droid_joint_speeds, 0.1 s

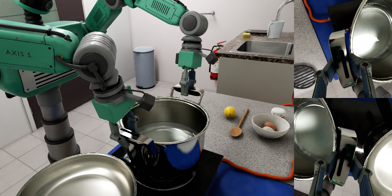R joints 122 26 52 77 -47 -66 39, 620 -199 308, 6 24 -97, -8 -97 -24, 22. L joints 130 -14 0 61 25 -66 -4, 646 103 309, 2 -24 -97, -8 -97 24, 22. Torso joints 317. Base. Camera 900 -536 621, -49 75 -44, 85 52 -5

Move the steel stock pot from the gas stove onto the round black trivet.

[0.17, -0.13, 0.04, 0.02, 0.11, -0.09, 0.14, 1.00, 0.24, 0.13, -0.01, 0.23, -0.05, -0.05, -0.11, 0.89, 0.000, 0.003, 0.000, 0.00]
